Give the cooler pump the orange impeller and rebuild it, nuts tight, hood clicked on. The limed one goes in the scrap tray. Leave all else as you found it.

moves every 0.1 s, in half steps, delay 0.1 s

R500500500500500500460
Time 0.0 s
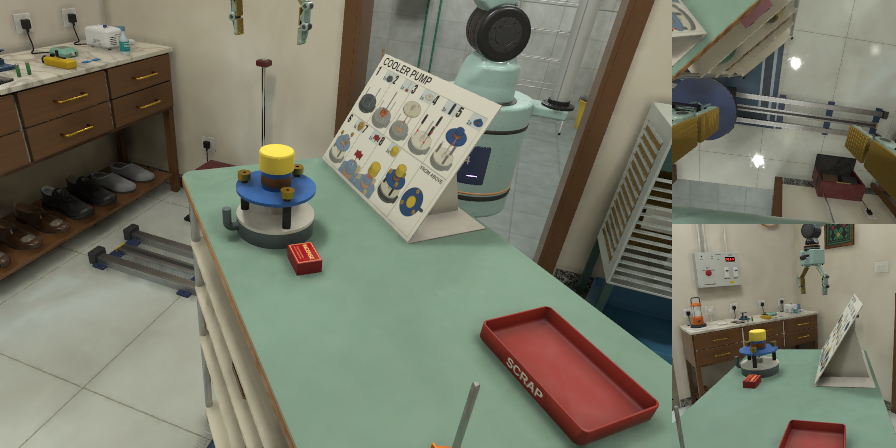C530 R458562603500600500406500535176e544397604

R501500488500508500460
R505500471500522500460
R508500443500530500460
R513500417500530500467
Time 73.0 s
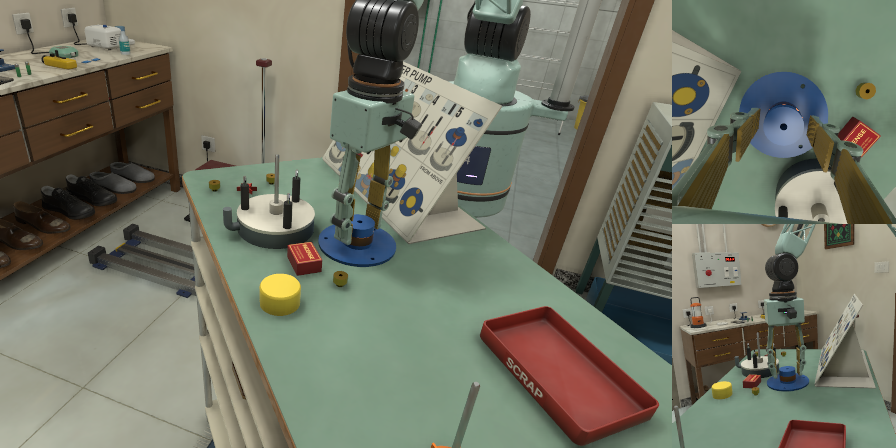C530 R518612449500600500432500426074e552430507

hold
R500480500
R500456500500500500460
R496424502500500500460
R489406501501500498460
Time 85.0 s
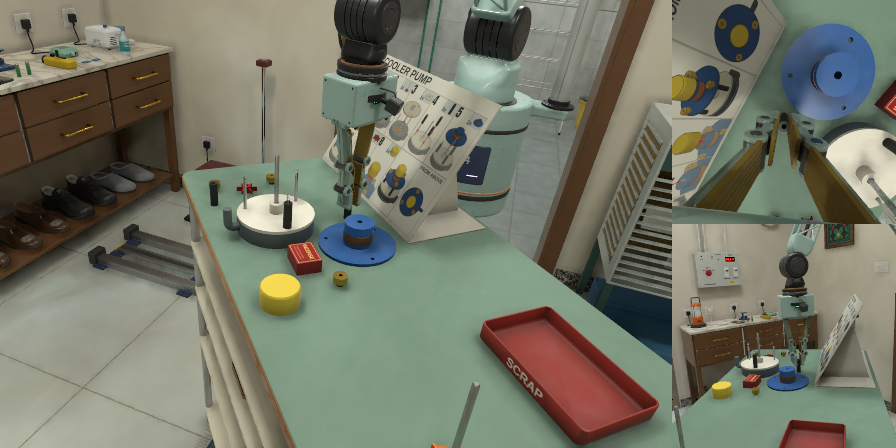C530 R514611473500600500432500426013e547423519

hold
hold
hold
hold
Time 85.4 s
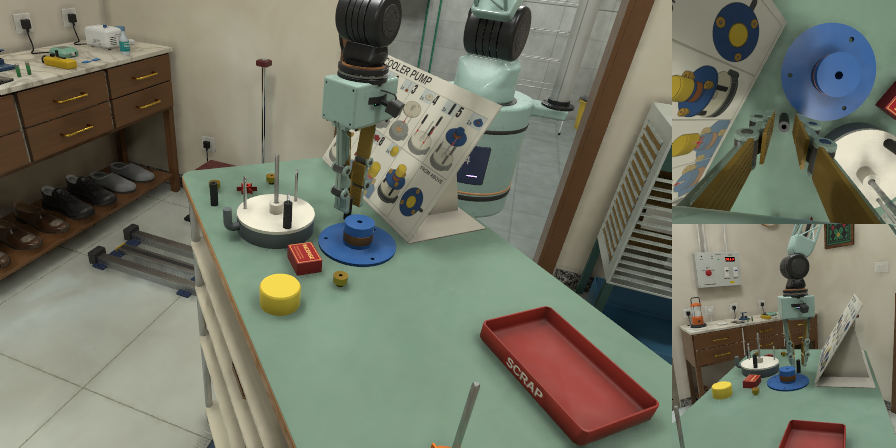C530 R514611473500600500432500426030e547423519

hold
hold
R500484500
R500466500
R498438499
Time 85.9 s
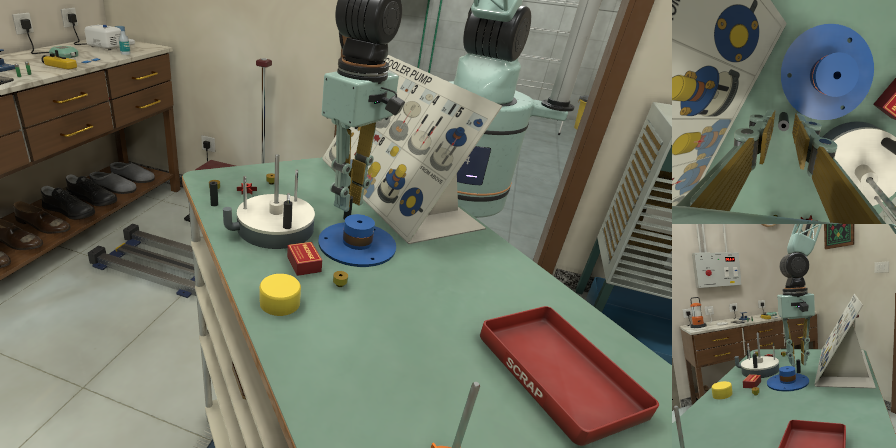C530 R513609473500600500432499426030e548422520

R493422492
R479416479
R459428461
R441454445
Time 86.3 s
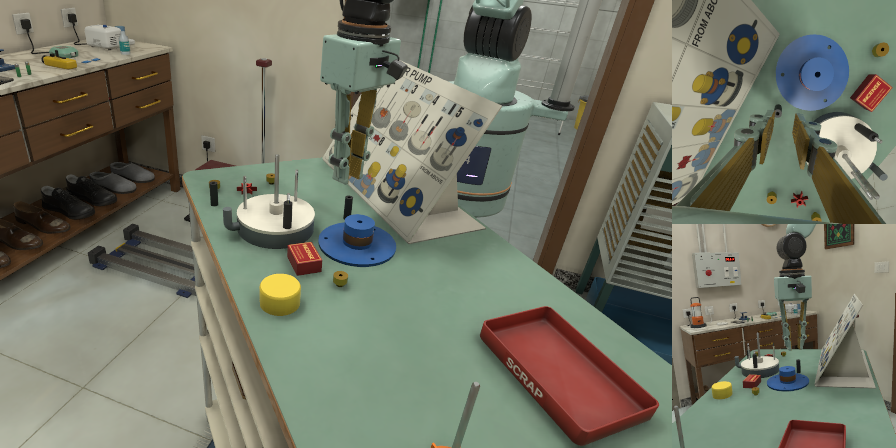C530 R509591469499600499432499426030e553414528

R433476436
R428494430
R428504430
R433506436
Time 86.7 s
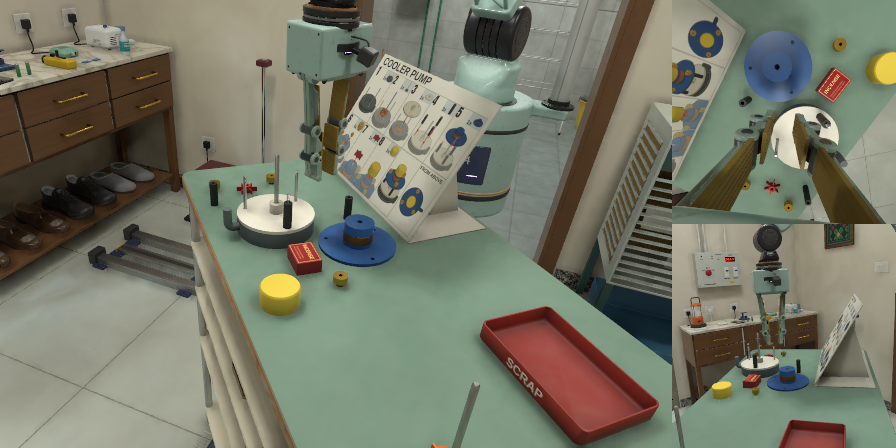C530 R497588457501600501432501426030e549419524

R440506444
R456504459
R472504474
R489502489
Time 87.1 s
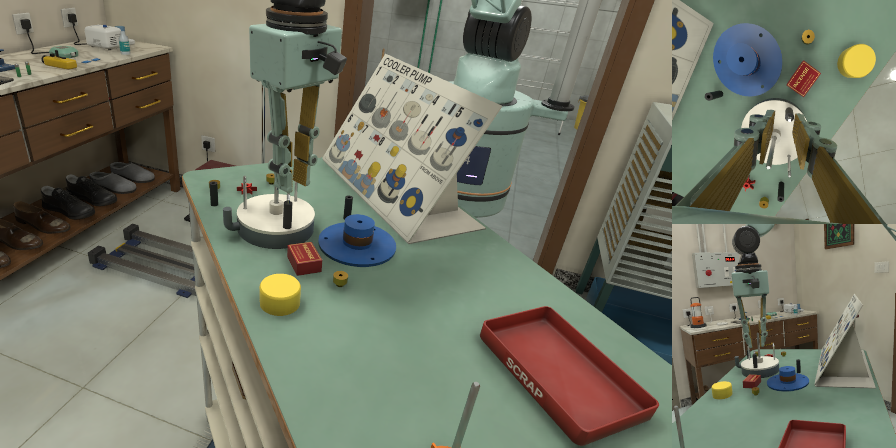C530 R485589446501600501432501426030e541429516

hold
hold
hold
R498514499
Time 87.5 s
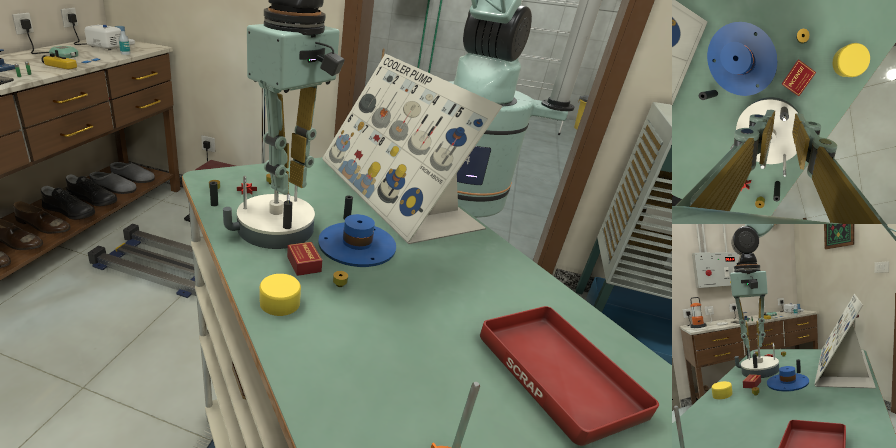C530 R485589445500600500432500426030e541428516

R500528497
R500546497
R500554500
R499546502
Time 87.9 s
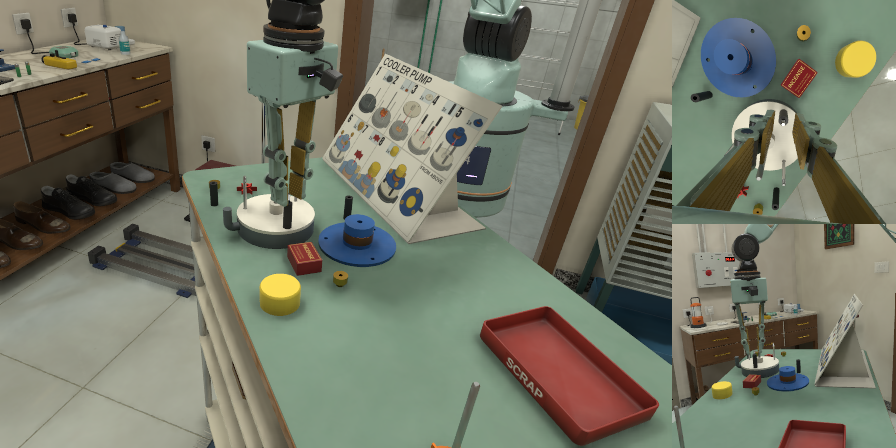C530 R485597445500600500432500426030e538433513

R500530500
R500512500
hold
hold
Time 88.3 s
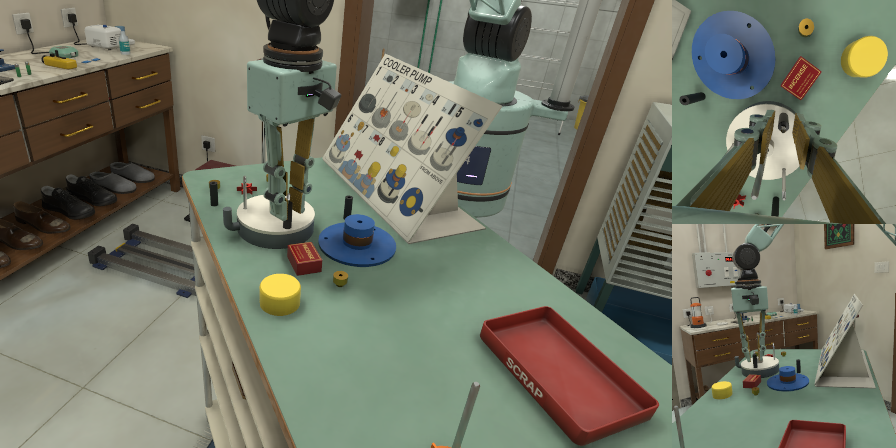C530 R485602445500600500432500426030e537435512

R500498500500500500470
hold
hold
hold
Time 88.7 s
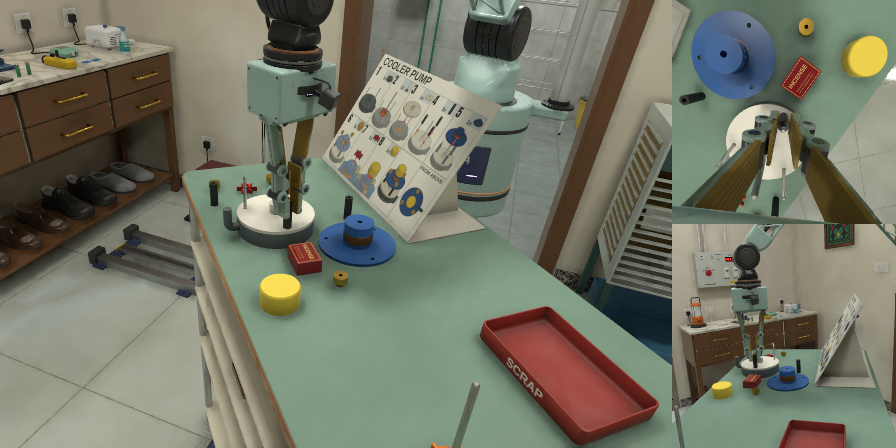C530 R485601445500600500432500426014e537435512

hold
hold
R500498500
R500484500
R500464500
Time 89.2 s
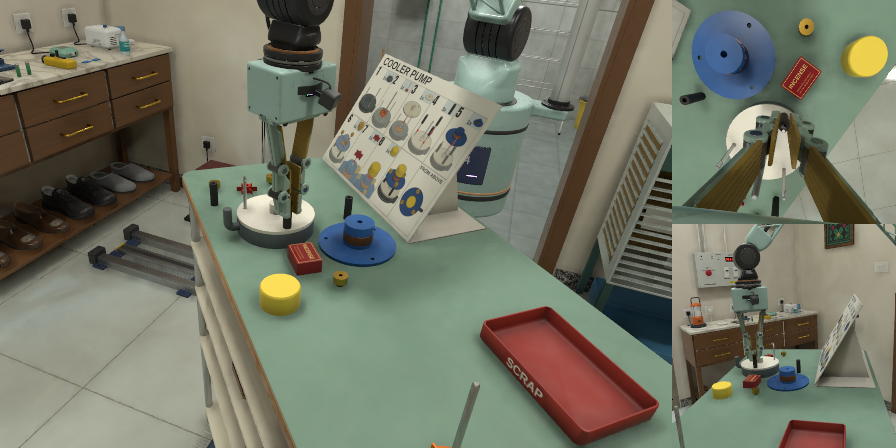C530 R485601445500600500432500426013e538434512

R500434500
R500414500
R498406496
R498420493
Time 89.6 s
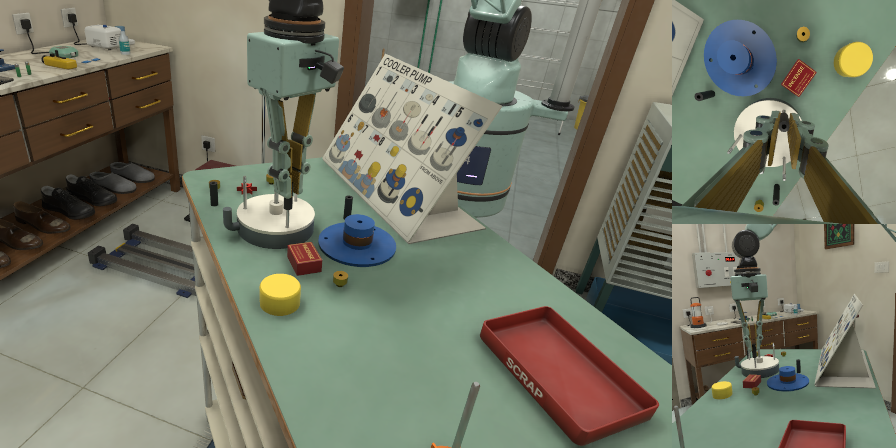C530 R485586445499600499432499426013e543426518

R490452480
R485492471
R477534455
R474566445
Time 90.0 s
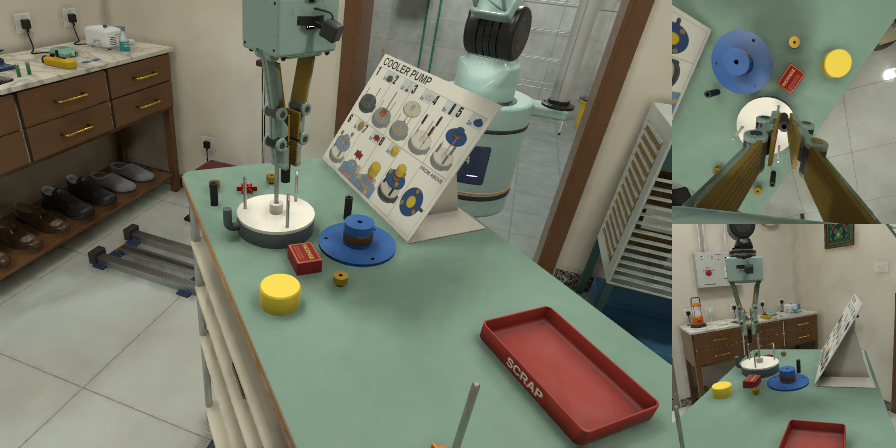C530 R482578440500600500432500426013e541429515

R472582441
R472584441
R474582445
R476580449
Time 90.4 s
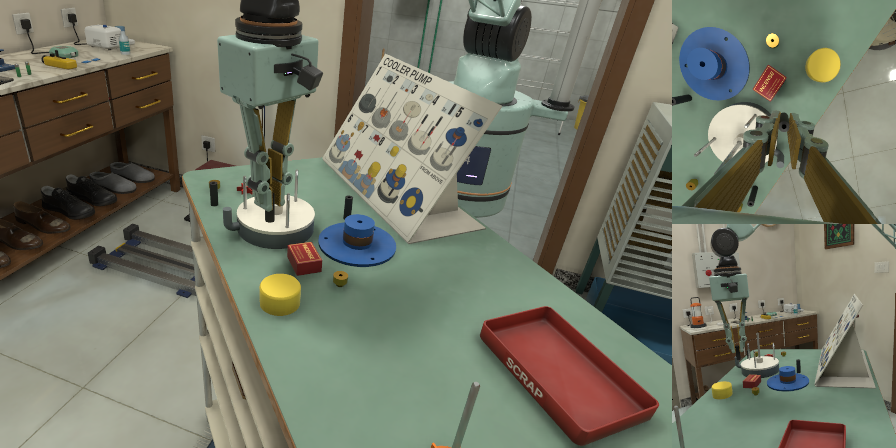C530 R477595428501600502432502426013e534445503

R482570464
R490556477
R497540490
R500526497
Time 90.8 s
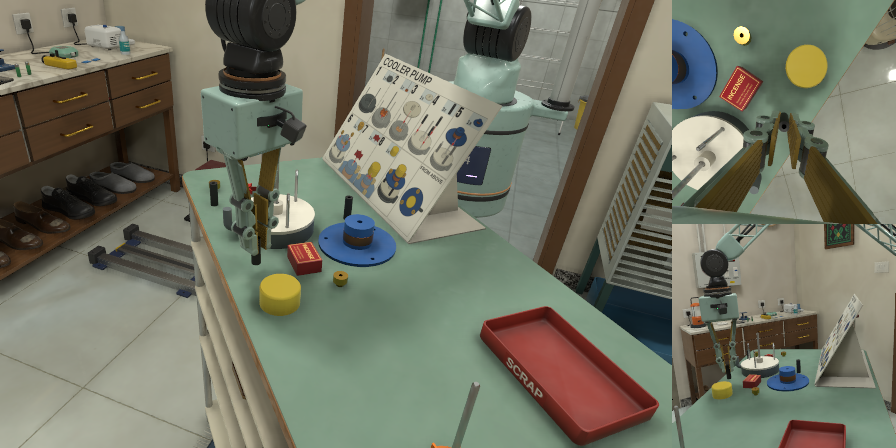C530 R474607421501600501432501426013e530454497

R500514500
R502506501498500499516
hold
R500500500
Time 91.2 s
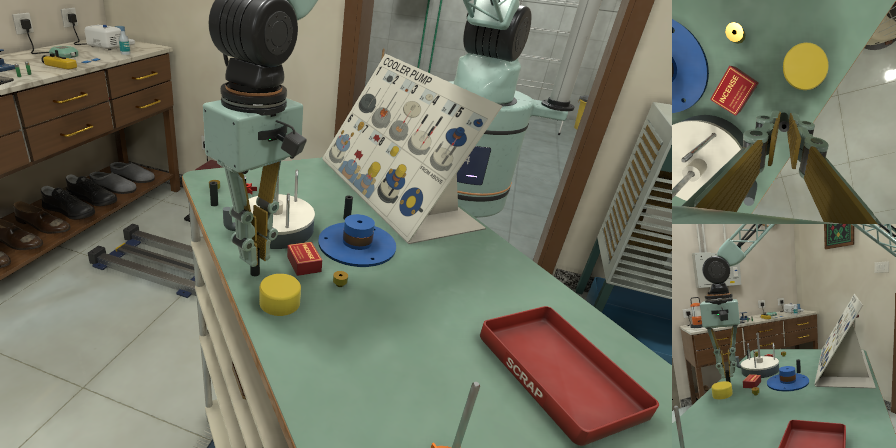C530 R474611421500600500432500426013e530455497

hold
hold
hold
R500484500
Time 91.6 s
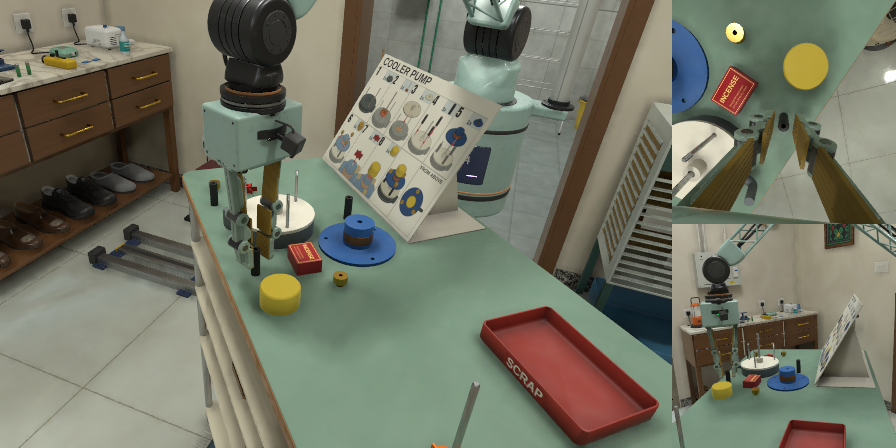C530 R474611421500600500432500426030e530455497

R500462500500500500512
R500430503
R501410508
R503402520
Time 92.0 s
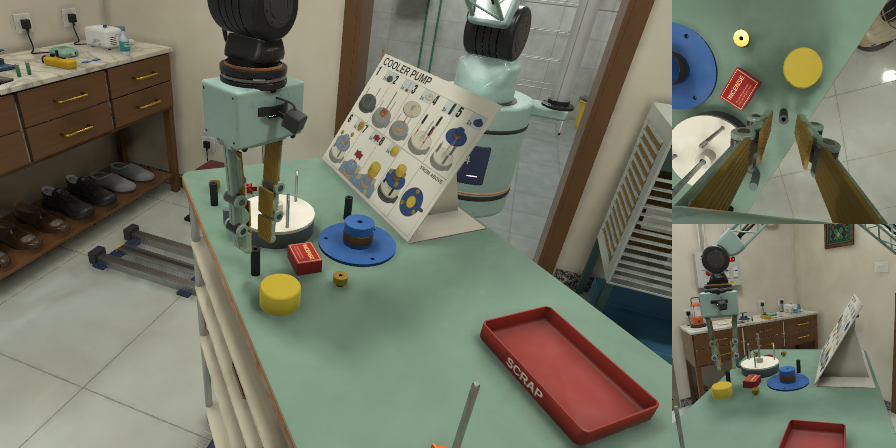C530 R474600421500600499432499426042e532451499

R506404535
R507418556
R509432577
R509456593
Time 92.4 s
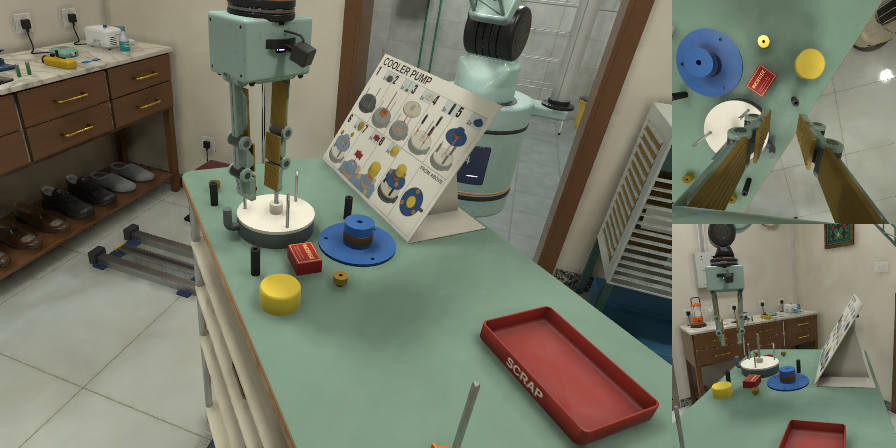C530 R475581431499600499432499426042e537437509

R513474601
R513486598
R510490589
R508498564
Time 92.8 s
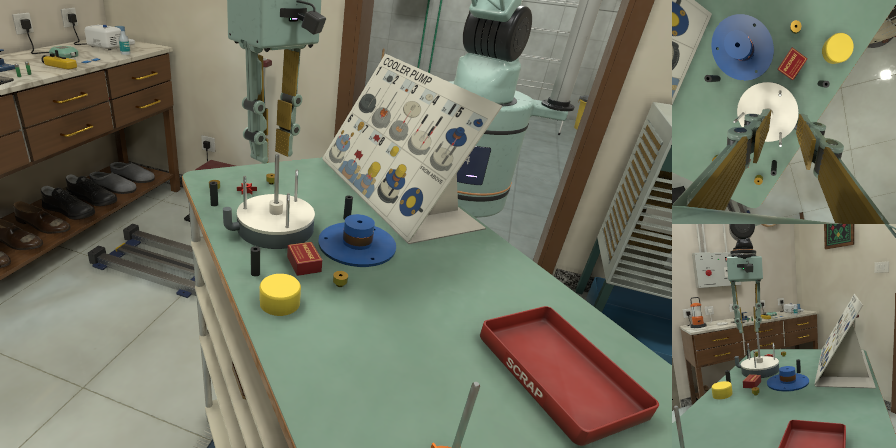C530 R477576451500600498432498426042e540424524

R505504539
R502506517
hold
hold
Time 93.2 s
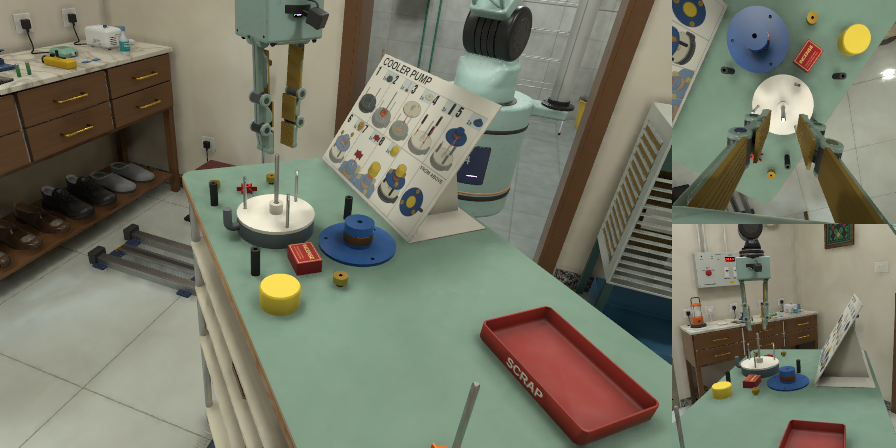C530 R478576459500600498432499426042e541420529

hold
R500514500
R500532500
R500556500
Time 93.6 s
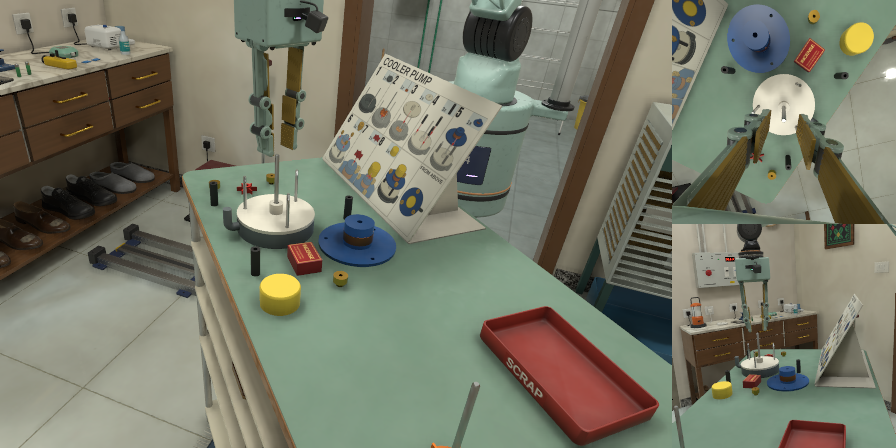C530 R478578459500600500432500426042e541421528

R502570501
R500578500
R500576500
R500574500
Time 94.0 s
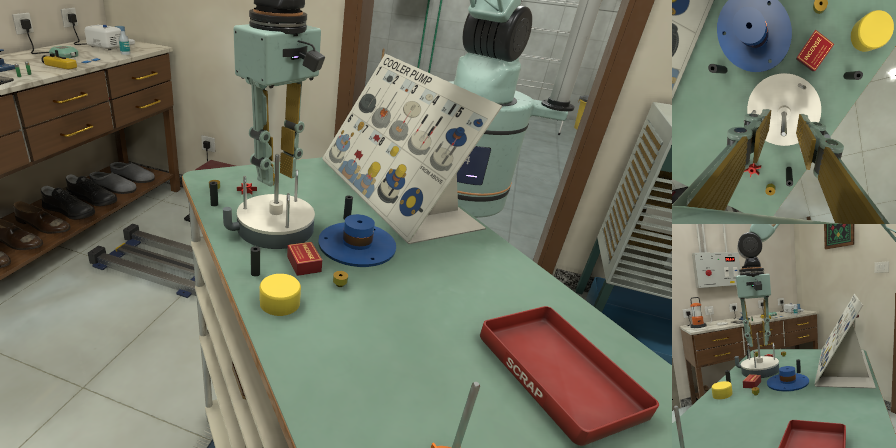C530 R478593459501600500432501426042e536427523

R500570500
R500552500
R500532500
R500514500
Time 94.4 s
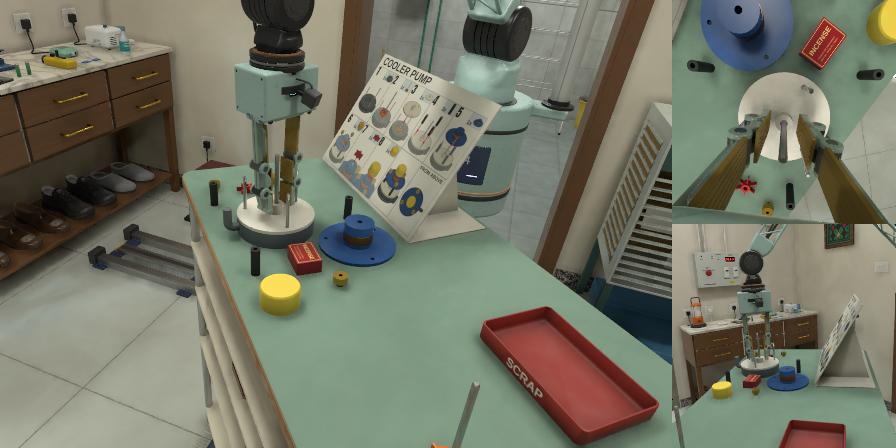C530 R478606459501600500432501426042e531434518

hold
hold
R500498500499500502460
R500500500500500500460
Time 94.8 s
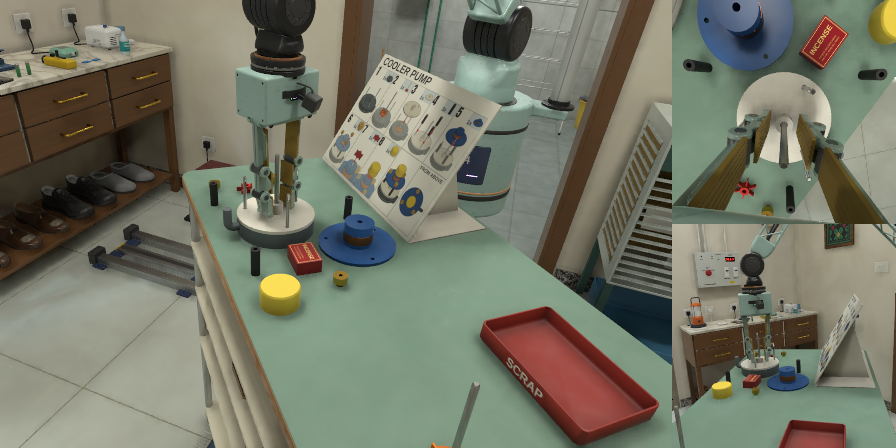C530 R478607459500600500432500426042e531435517

R500500500500500500460
R500500500500500500462
hold
hold
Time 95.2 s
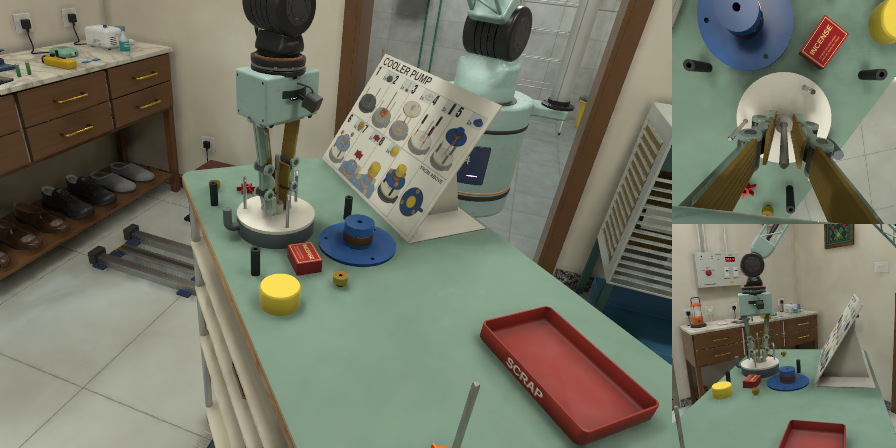C530 R478607459500600500432500426023e531435517

R500496500
R500480500
R500460500
R500428500
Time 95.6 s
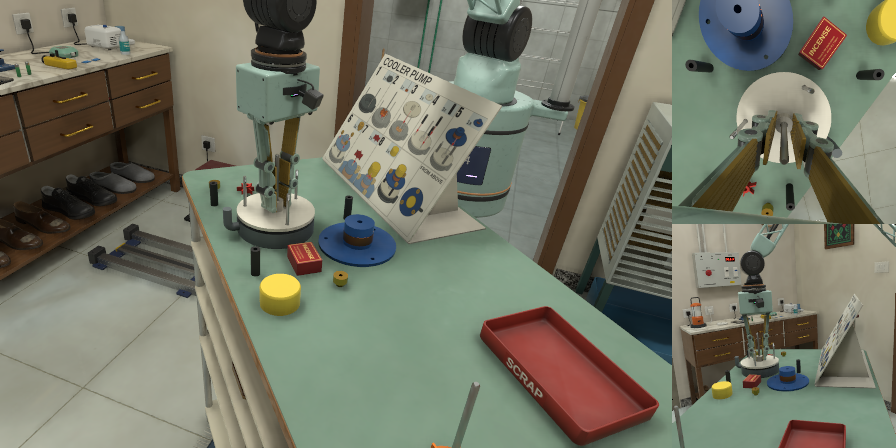C530 R478605459500600499432500426023e531434518

R500404500
R500390500
R500390500
R502392501
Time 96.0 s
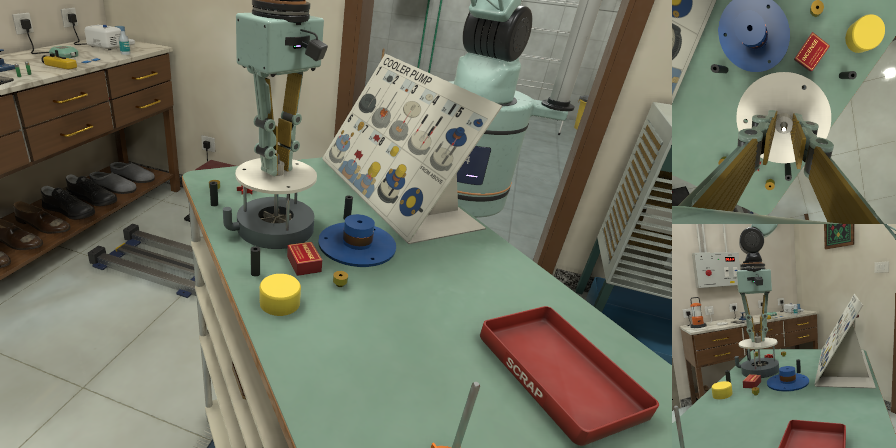C530 R478584459499600499432499426023e538424525

R505392506
R513408523
R523434543
R533476566
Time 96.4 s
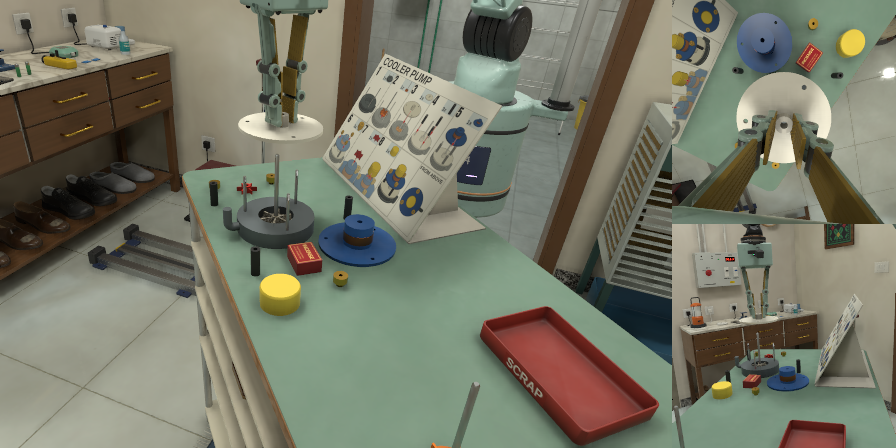C530 R481562463499600499432499426023e548412537

R542516580
R542546583
R542562577
R538576569
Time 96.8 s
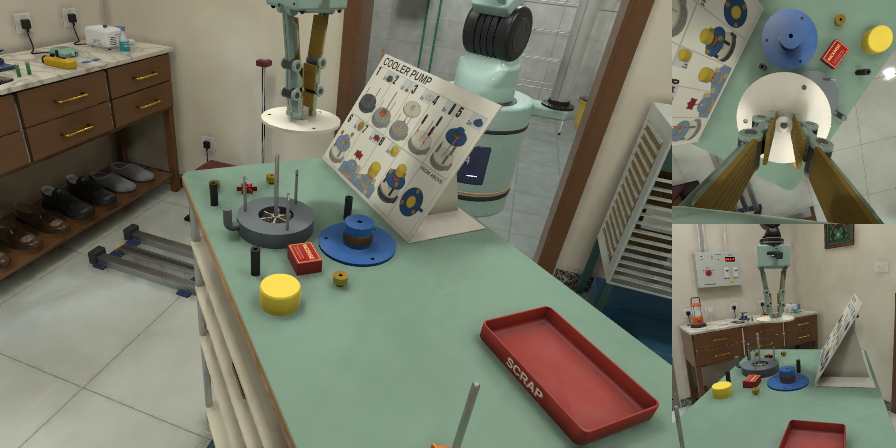C530 R489568478500600498432498426023e551407544

R532584560
R525592549
R521598539
R515602527
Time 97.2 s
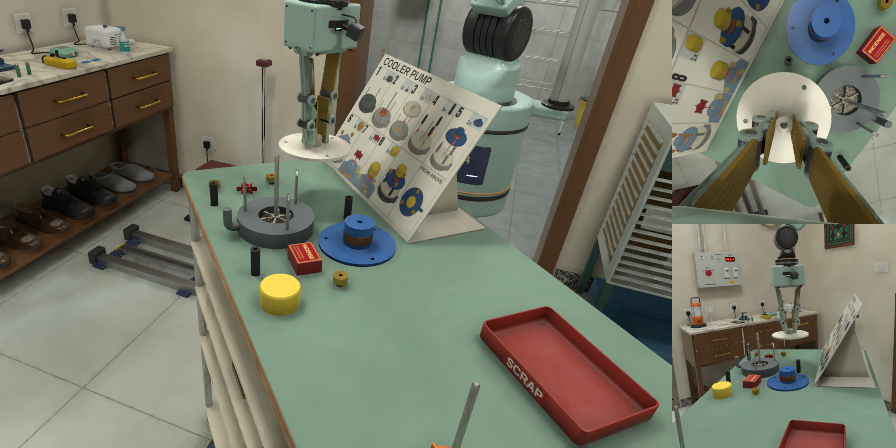C530 R495587491500600499432499426023e548409543

R510604520502500501500
R506596512
R505584506
R503556502
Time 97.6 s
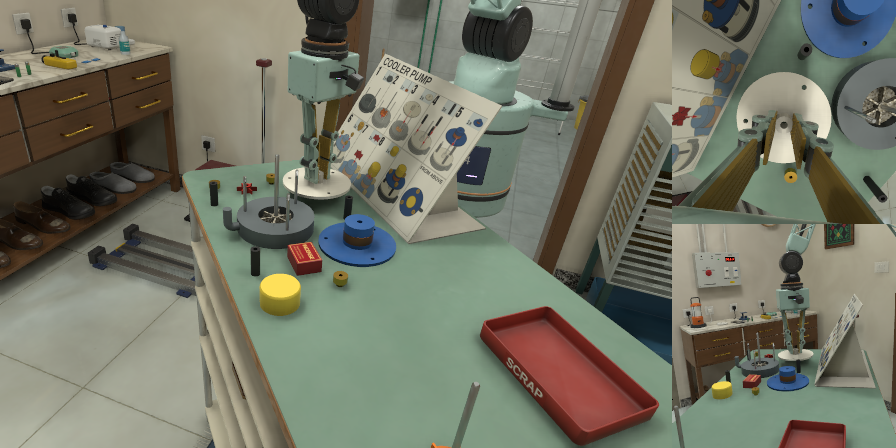C530 R497609494501600500432500426023e537419534

R500532500
R500512500
R500506500500500500519
hold
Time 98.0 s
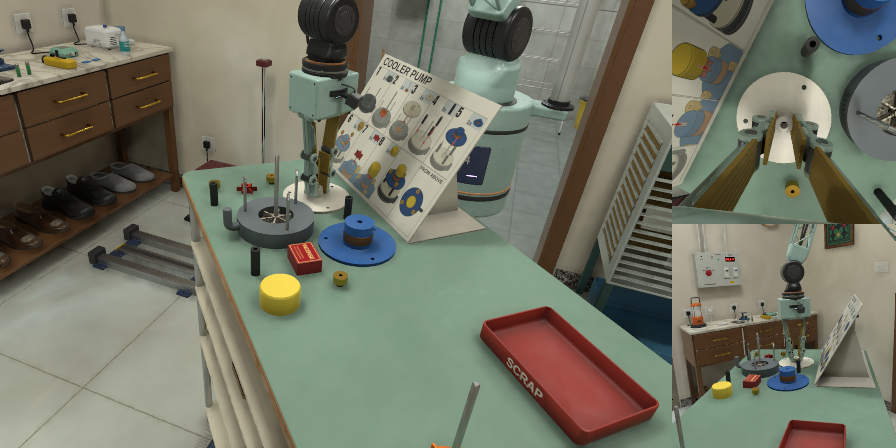C530 R497615494500600500432500426023e533424530

hold
hold
hold
hold
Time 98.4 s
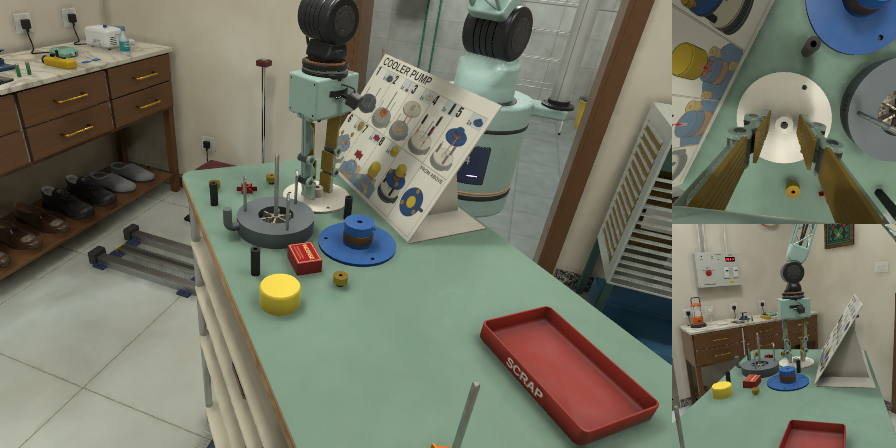C530 R497616495500600500432500426042e533424530

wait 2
R500480500
R500458497500500500484
R498424496
R495406491
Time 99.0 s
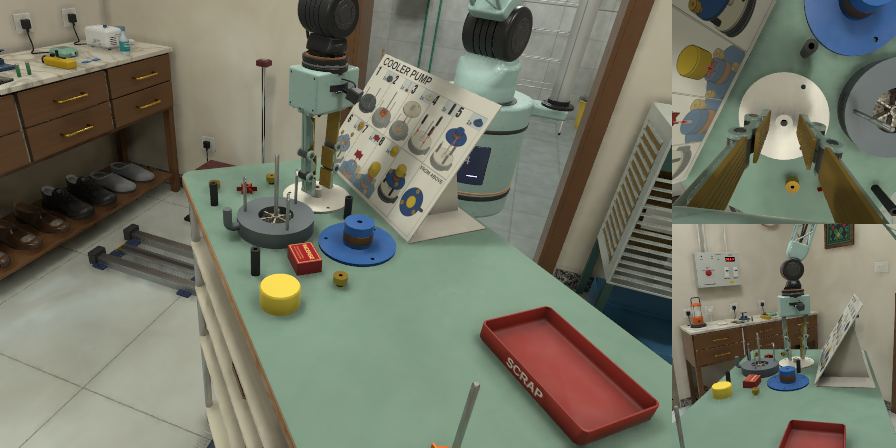C530 R497611494500600500432500426041e535421532

R487394477
R480400460
R468414440
R460428427
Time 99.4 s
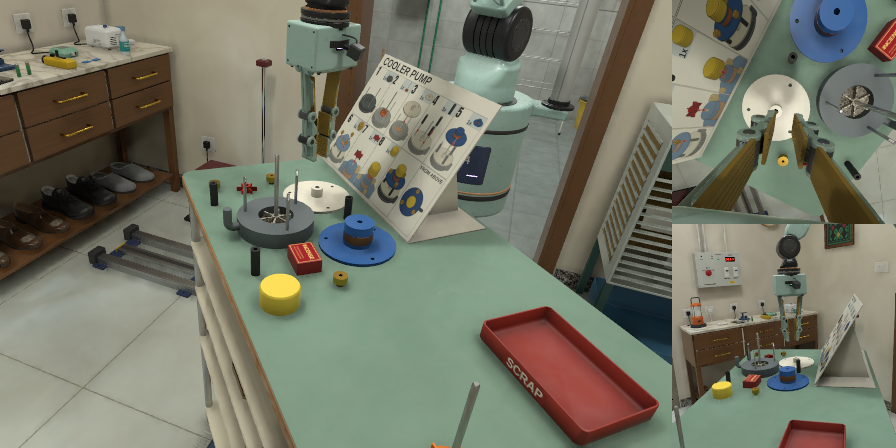C530 R494588488500600500433499426026e547411540

R453444416
R451458409
R451470409
R455480415
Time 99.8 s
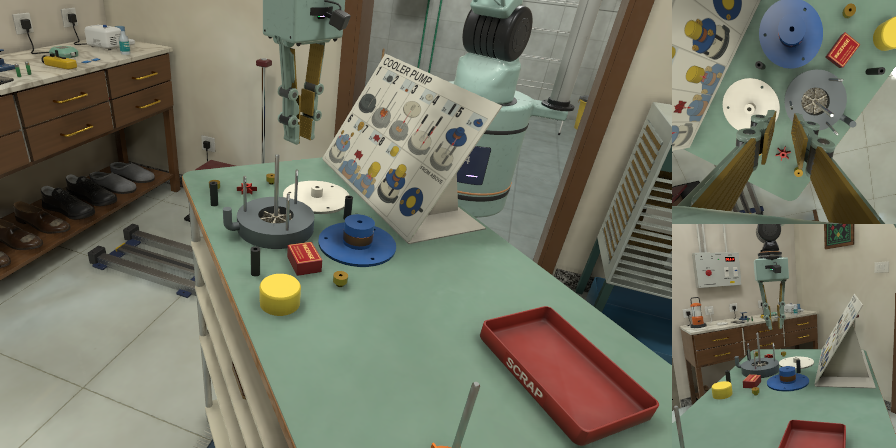C530 R486577473500600501432501426026e546413536

R466494439
R479508461
R492510484
hold
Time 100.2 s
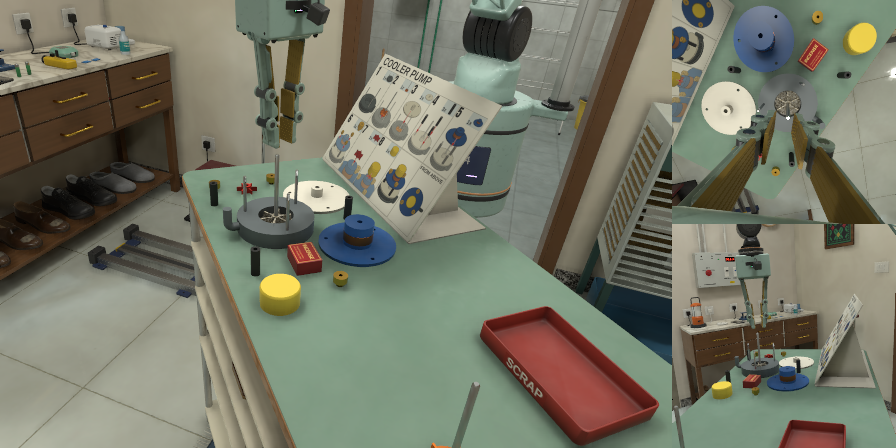C530 R479575459501600502432502426026e541420528

R500500500
hold
hold
hold
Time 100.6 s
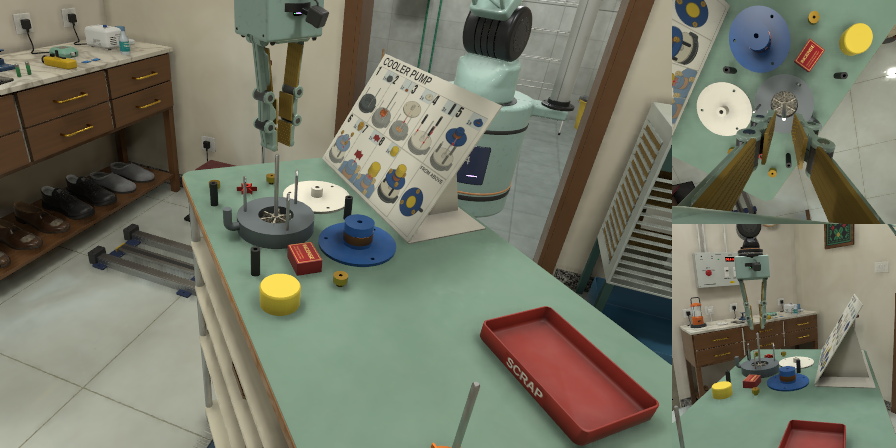C530 R478575459500600500432500426026e541420528

R500510500
R499522502
R497536500
R498542499
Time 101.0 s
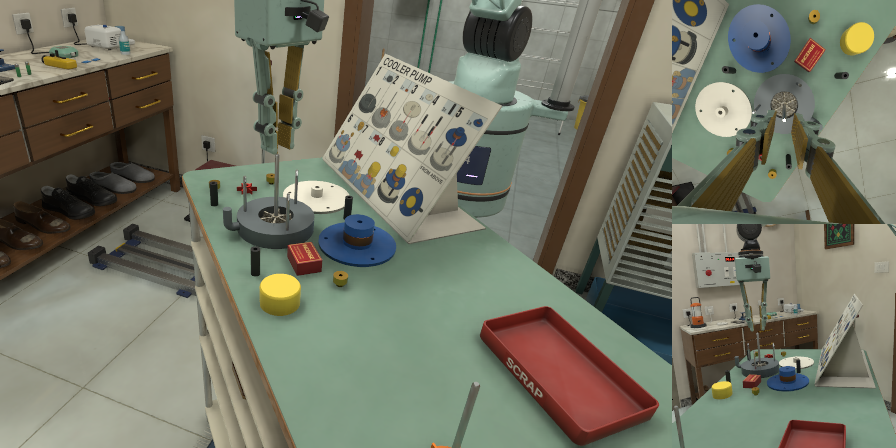C530 R478578459500600500432500426026e540422527

R501538498
R502524501
R502508501
R500502500
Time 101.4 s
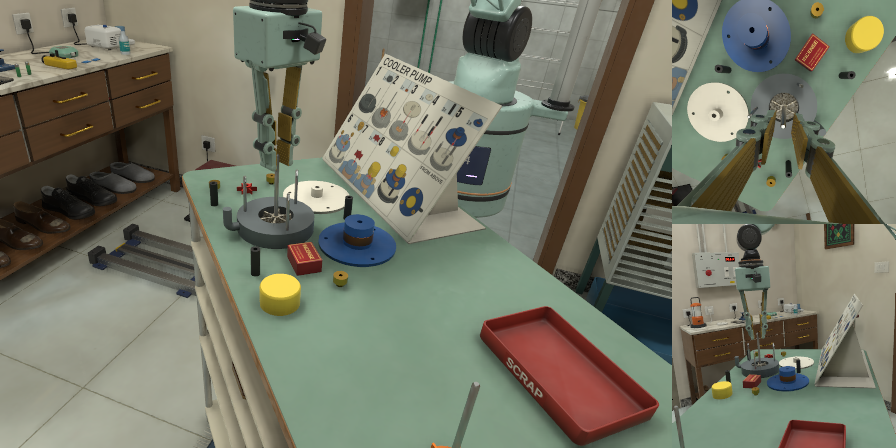C530 R478585459500600500432501426026e538424525

hold
R500500500499500502474
hold
hold
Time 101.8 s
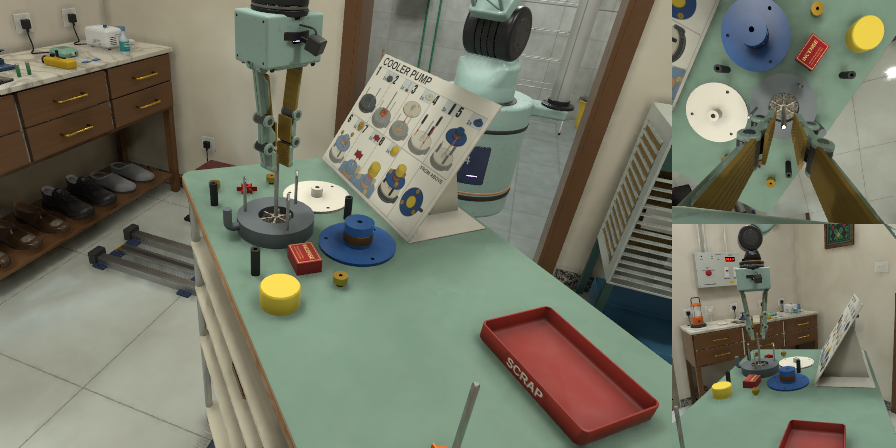C530 R478585459500600500432500426014e539424525

hold
hold
hold
R500496500
R500482500
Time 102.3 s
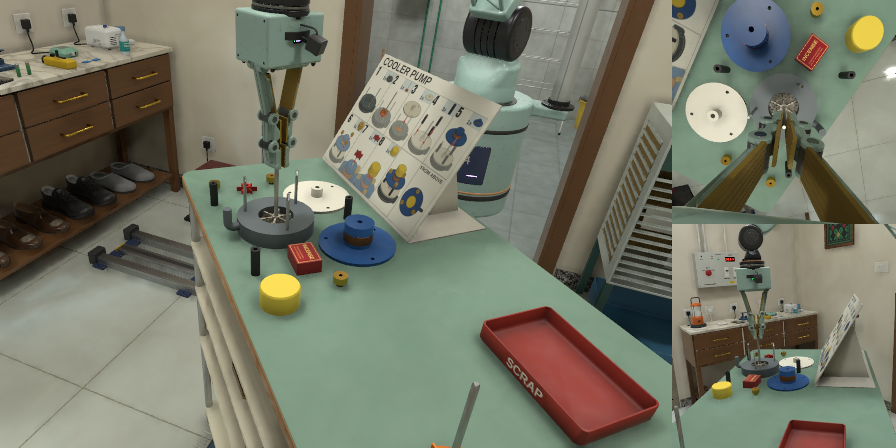C530 R478585459500600500432499426006e539424525

R500462500
R501430498501506498500
R504408498501512498500
R512396491501516498500
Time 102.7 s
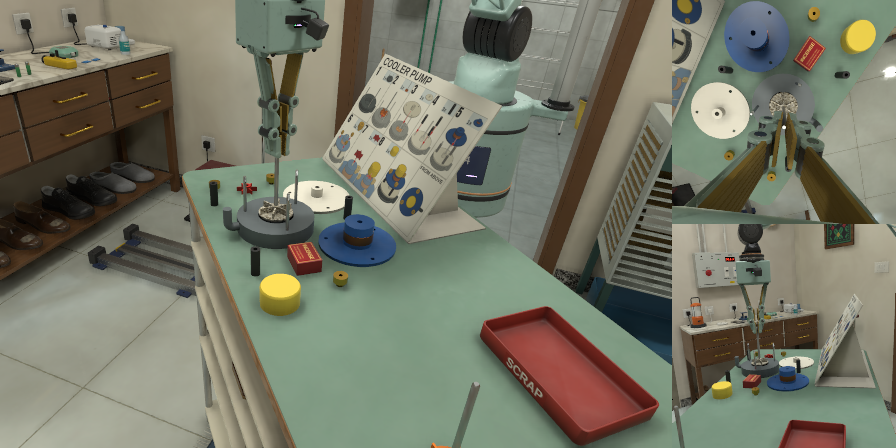C530 R478577458500600499431499427006e541420528

R522400484500518500500
R542414469501520498500
R557432455501520498500
R571466444501520498500
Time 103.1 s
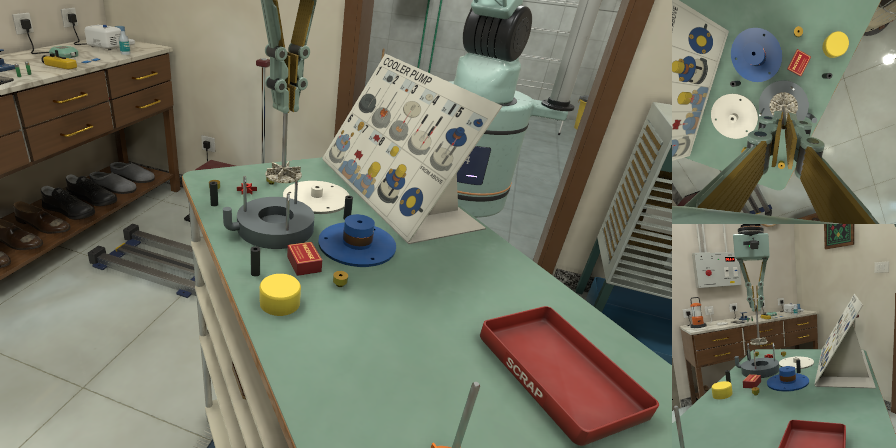C530 R485554454499600499421499439006e552412533

R582496437501520498500
R584516433500518497500
R584522433498518499500
R583524435498520499500
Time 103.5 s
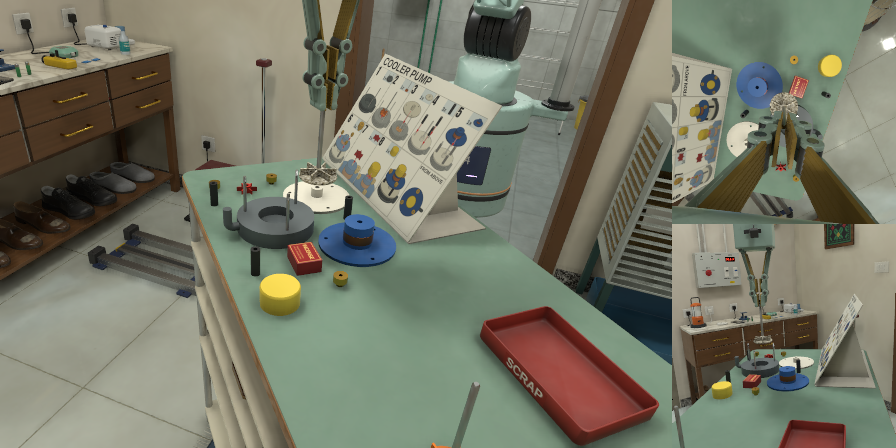C530 R500553442499600501414500449006e559412528

R584524436497520498500
R583526435497518498500
R583524435497518498500
R583524435498520499500
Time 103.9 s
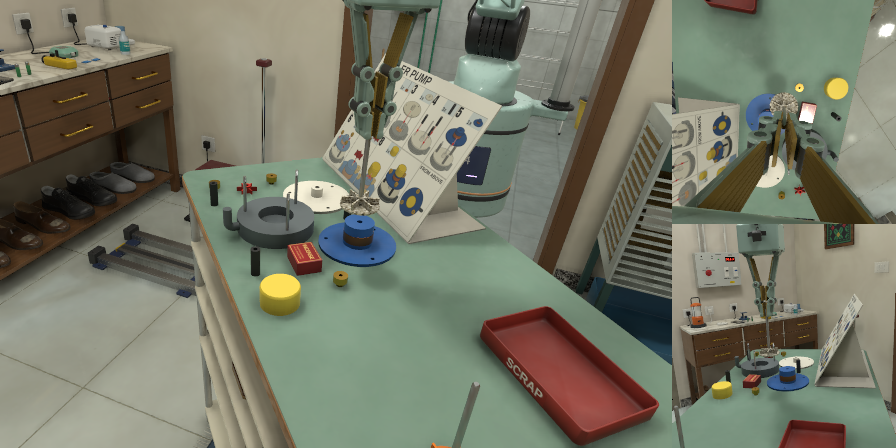C530 R518558428499600500407499462006e566415519

R584524436500520497500
R583524435497518498500
R582524437497518498500
R582524437497520498500
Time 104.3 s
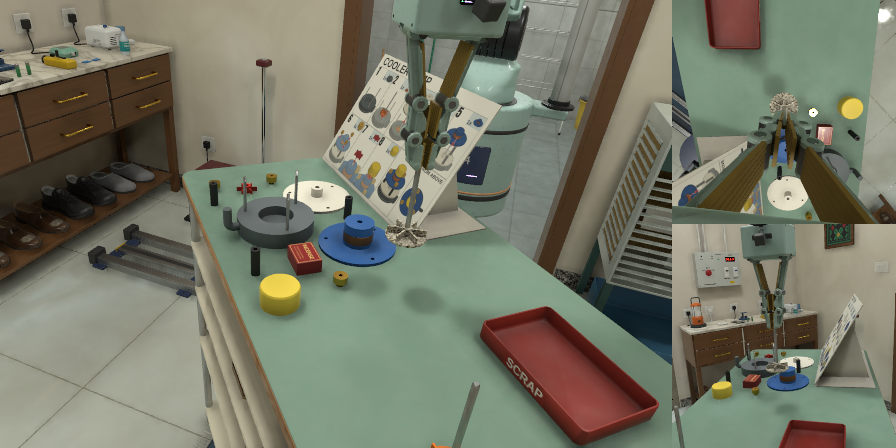C530 R536563415499600501403499476006e574420509

R583522435497520498500
R583524435498518499500
R583524435498518499500
R584526436497520498500
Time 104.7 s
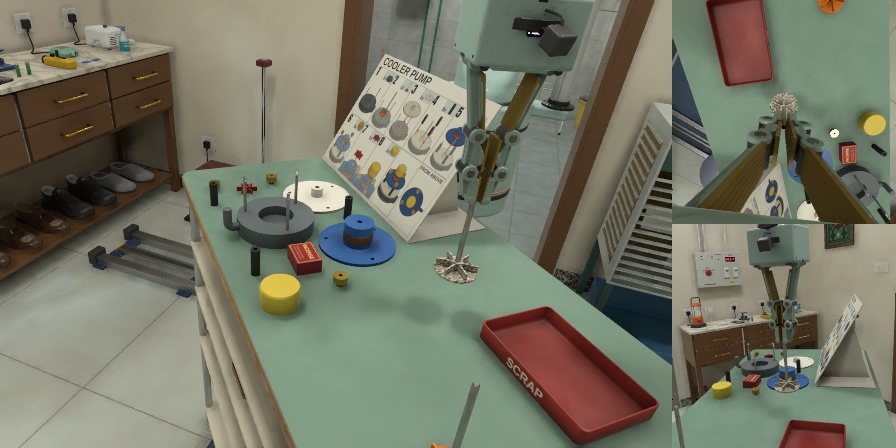C530 R553568401499600501400499491006e582426499

R583524435496520499500
R583524435496518499500
R583524435497518498500
R577524438497520498500
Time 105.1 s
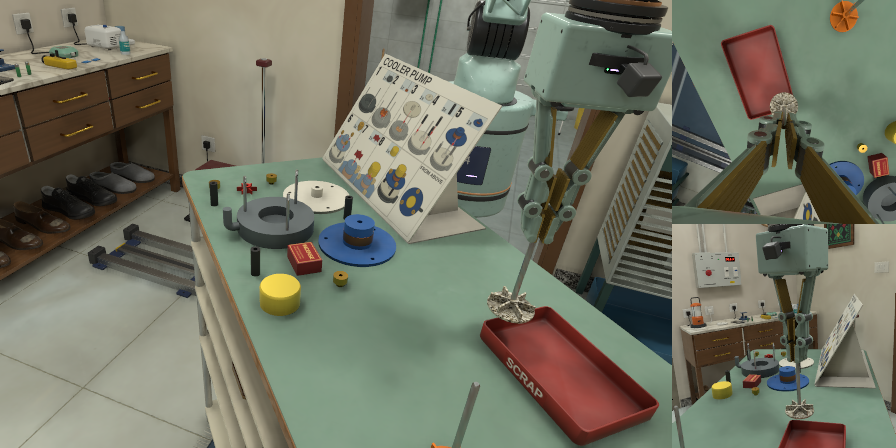C530 R572573387499600501400499506006e591433489

R570520445497520498500
R550514461496518499500
R531508476496518499500
R513502490497512498500
